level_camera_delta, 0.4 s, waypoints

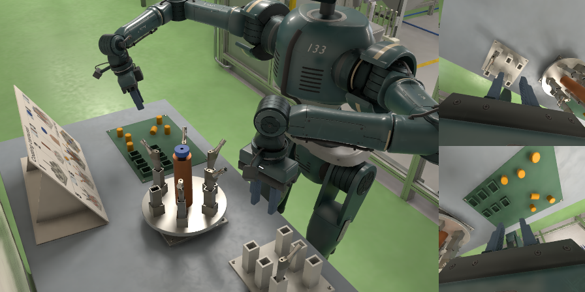R -248 713 1259, 29 96 5, -18 1 98, 32. L 98 630 697, -1 100 -1, -75 0 67, 34. Base. Camera 895, 1 57 82, 100 -1 0

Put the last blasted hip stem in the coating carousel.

R500500500500500500500 L549564461500527500500 B500500500
